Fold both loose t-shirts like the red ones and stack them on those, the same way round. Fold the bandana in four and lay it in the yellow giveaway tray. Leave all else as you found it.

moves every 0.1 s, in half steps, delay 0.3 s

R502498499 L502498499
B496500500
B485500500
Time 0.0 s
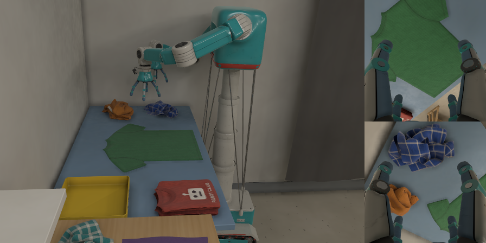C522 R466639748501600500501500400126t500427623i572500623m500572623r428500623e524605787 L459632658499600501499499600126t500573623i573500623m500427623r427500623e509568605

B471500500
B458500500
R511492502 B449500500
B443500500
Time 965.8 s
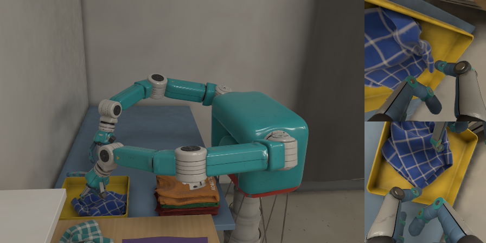C522 R429664531485593465404496529033t500484623i483500579m500530623r443500628e478607609 L426676495452587514466496406046t500529623i483500579m500470624r402500606e515618456

Rr517500499 L496504501
Rr517500498 L491510504503500501500
Rr516500497 L485516506503500503500
Rr516500496 L481520507504500505500
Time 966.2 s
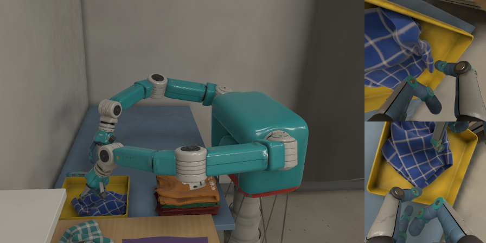C522 R429664531485593465404496529033t500484623i483500579m500530623r461500629e478607609 L426676495452587514466496406046t500529623i483500579m500470624r402500606e515618456

Rr516500495 L479518508504502505500
Rr515500494 L481518507505502502500
Rr515500493 L485516506503500503500
Rr514500492 L489514504
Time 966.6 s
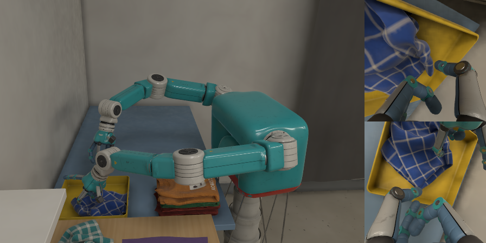C522 R429664531485593465404496529033t500484623i483500579m500530623r480500625e478607609 L422681496450585516466498406046t500529623i483500579m500470624r402500606e514622459

Rr513500491 L493506505501500502500
Rr513500490
Rr512500490
Rr511500489 L502496499
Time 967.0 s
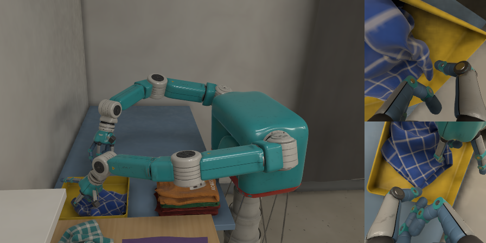C522 R429664531485593465404496529033t500484623i483500579m500530623r500500616e478607609 L418685498449584519465500406046t500529623i483500579m500470624r402500606e513627464

Rr510500489
Rr508500490 L500500500497506503500
Rr507500490 L498504501493512505500
Rr506500491 L494510500491516505500
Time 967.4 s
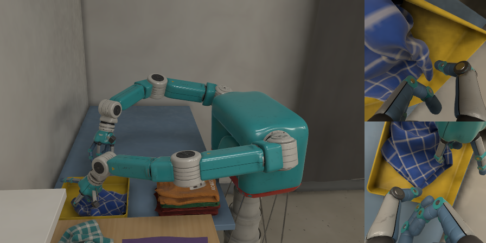C522 R429664531485593465404496529033t500484623i484500579m500530623r511500605e478607609 L418685498449584519465500406046t500529623i483500579m500470624r402500606e513627464

Rr506500491 L492512501490520508500
Rr506500491 L494512500488522509500
Rr506500491 L494512500487520510500
Rr506500490 L494510500488518509500
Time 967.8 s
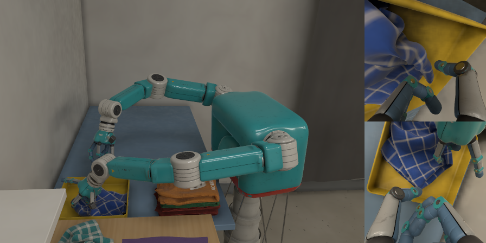C522 R429664531485593465404496529033t500484623i484500578m500530623r513500601e478607609 L417687498447583520455493411046t500529623i483500579m500470624r402500606e513630466

L496506500492514507500
Rt500501499r506500490
Rt500502498 L503500501498502501500
Rt500503498r506500490 L503498501
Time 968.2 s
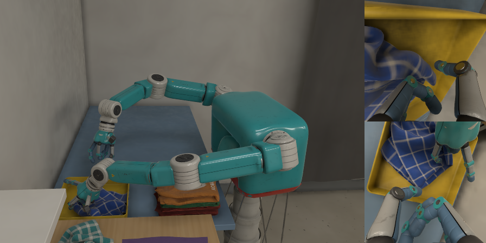C522 R429664531485593465404496529033t500483623i484500578m500530623r513500600e478607609 L415690498445581520445483418046t500529623i483500579m500470624r402500606e513632467

Rr506500490
Rt500502499r506500490
Rr506500490
Rr506500490 Lt500492501m500509500
Rr506500489 Lt500489500m500507501
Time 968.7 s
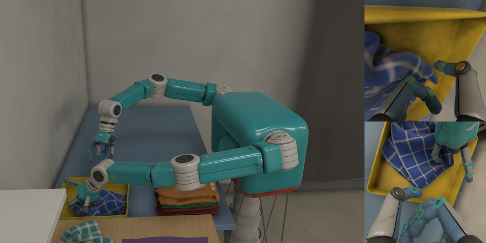C522 R429664531485593465404496529030t500487620i483500577m500530623r512500598e478607609 L415690498445581520443482420046t500529623i483500579m500470624r402500606e513633468

Lm500508501
Lm500509499
Rr506500489 Lm500508499
hold
hold
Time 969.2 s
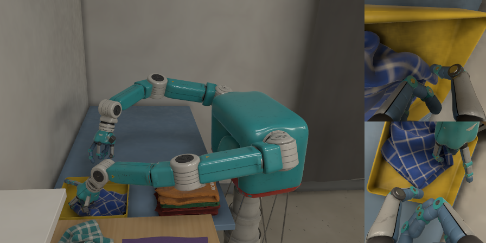C522 R429664531485593465404496529030t500487620i483500577m500530623r512500597e478607609 L415690498445581520443482420026t500519623i483500579m500479624r402500606e513633468

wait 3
Lt500488499m500510497
hold
Lt500487498m500510497
Lt500492498m500509497
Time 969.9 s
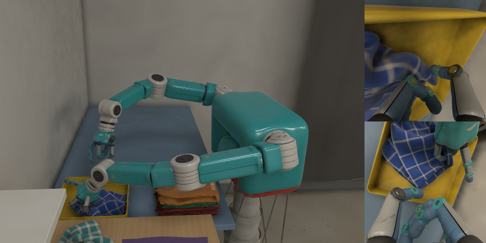C522 R429664531485593465404496529030t500487620i483500577m500530623r512500597e478607609 L415690498445581520443482420020t500518623i483500579m500485623r402500606e513633468

hold
Lt500494496
Lt500493496
Lt500493495
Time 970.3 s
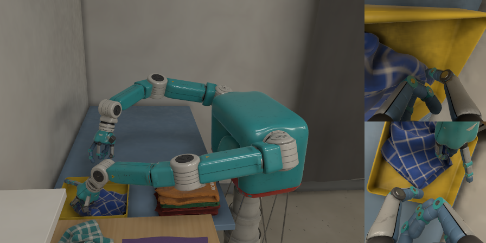C522 R429664531485593465404496529030t500487620i483500577m500530623r512500597e478607609 L415690498445581520443482420001t500506622i483500579m500491623r402500606e513633468

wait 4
R501502497 L501494497
R502506493499500498500 L500492494500498500500
R502512489 L501490491500496500500
R499514486 L501488491502496499500
R499516486 L500484489502496499500
R500518483 L499484487500496500500
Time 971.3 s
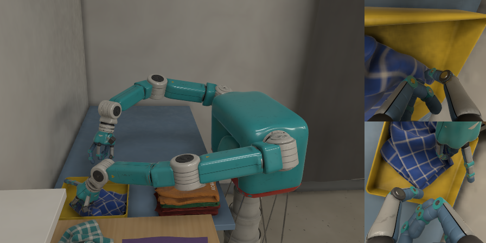C522 R429665530486593465404497529030t500487620i483500577m500530623r512500597e478608607 L415689497445581520444482419001t500506621i483500579m500491623r402500606e513632467

R497518482499500498500 L499484486499496498500
R499518481 L499484486501496497500
R499520481 L499484487502494499500
R498518484 L501484487500494500500
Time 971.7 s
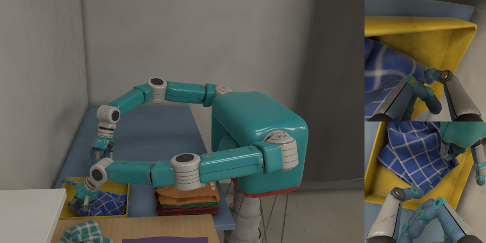C522 R429669527486593465404497529030t500487620i483500577m500530623r512500597e478611604 L414687495445581519446483417001t500506621i483500579m500491623r402500606e513631466

R498516484500498500500 L502486489500496500500
R499514486 L501488491500496500500
R501512487499500498500 L501488491
R501508491 L502490493500498500500
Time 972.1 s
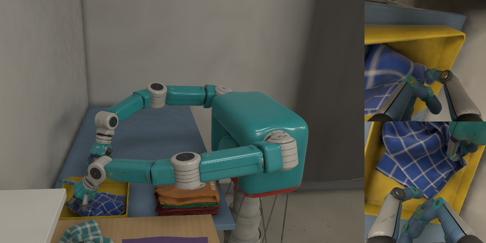C522 R428675522487593465404498529030t500487620i483500577m500530623r512500597e479616597 L414684491445582517450484415001t500506621i483500579m500491623r402500606e513629465

hold
hold
hold
hold
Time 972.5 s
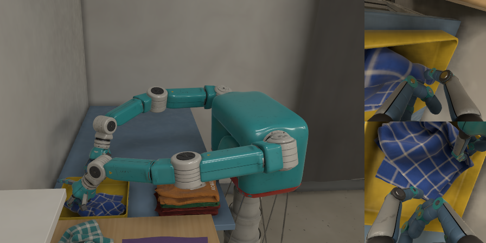C522 R428677520488593465404499529030t500487620i483500577m500530623r512500597e480618594 L414683489445582516451484414001t500506621i483500579m500491623r402500606e513628464

Rm500513501
hold
Rm500512500 L502496499
Rm500508499
hold
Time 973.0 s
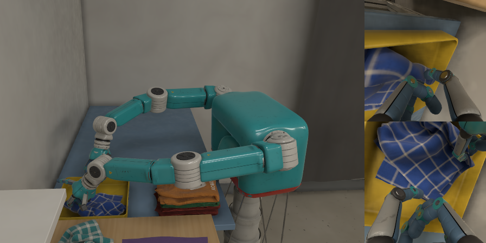C522 R428677520488593465404499529035t500487620i483500577m500536624r512500597e480618594 L414683489445582516451484414001t500506621i483500579m500491623r402500606e513628464

hold
R502498499
hold
hold
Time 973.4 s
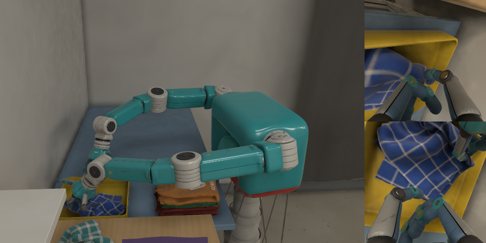C522 R428677520488593465404499529045t500487620i483500577m500545623r512500597e480618594 L414683489445582516451484414001t500506621i483500579m500491623r402500606e513628464

hold
R498502501498502501500
R495508498499506503500
R492514497497508503500
R490518495497510503500
